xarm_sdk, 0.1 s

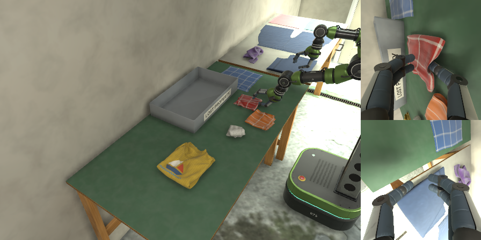R 418 -151 132, 58 4 -81, 79 -24 56, 30, tips 0 -24 145, 12 23 147, -12 23 147. L 516 233 36, 82 0 -57, -57 0 -82, 25, tips 0 22 145, 12 -20 147, -12 -21 146. Base. Camera 31 1598 1004, 48 -61 -62, -80 -59 -4
right.set_servo_cartesian([418.1, -151.3, 132.2, 145.5, -9.9, 79.7])
right.set_gripper_position(203)
right.move_thumb(0.0, -24.3, 145.1)
right.move_index(11.5, 22.9, 146.7)
right.move_middle(-11.5, 23.1, 146.7)
left.set_servo_cartesian([515.7, 232.6, 36.3, -125.1, -0.1, -90.1])
left.set_gripper_position(172)
left.move_thumb(0.0, 22.0, 145.5)
left.move_index(11.5, -20.4, 146.7)
left.move_middle(-11.5, -20.7, 146.4)
base.move(0.0, 0.0, 0.0)

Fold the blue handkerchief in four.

right.set_servo_cartesian([418.0, -151.5, 132.2, 145.5, -9.9, 79.7])
right.set_gripper_position(205)
right.move_thumb(0.0, -24.4, 145.0)
right.move_index(11.5, 23.2, 147.0)
right.move_middle(-11.5, 23.7, 146.9)
left.set_servo_cartesian([502.4, 232.3, 37.0, -125.1, -0.1, -90.1])
left.move_thumb(0.0, 22.3, 144.9)
left.move_index(11.5, -20.5, 147.1)
left.move_middle(-11.5, -21.2, 146.5)
base.move(0.0, -0.2, 0.0)
